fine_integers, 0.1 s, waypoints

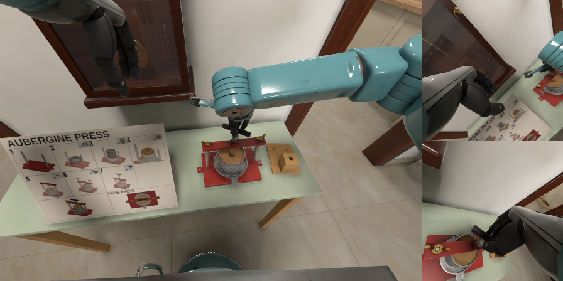R 484 -94 229, -1 0 -100, 82 -57 -1, 15, tips 15 29 124, 21 58 125, 4 60 125. L 398 124 452, 0 0 -100, -100 0 0, 32, tips 15 -23 125, 21 -70 126, 4 -70 125. Base. Head -2 52. Camera 148 -3 603, 62 -2 -79, -4 -100 0
48355,-9423,22868,-27759,-14619,109,1490,1468,2870,12425,2082,5768,12470,402,5952,12544,39807,12444,45230,-22145,22239,-45,3234,1535,-2302,12461,2092,-7028,12551,411,-7044,12481,0,0,0,-356,9057

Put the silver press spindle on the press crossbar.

48398,-9381,23593,-27633,-14833,106,2444,1466,2459,12427,2081,6427,12523,402,6562,12545,39917,12455,45220,-22147,22242,-39,3137,1544,-2303,12464,2096,-7064,12519,483,-7027,12543,-18,1,-6,-448,9041
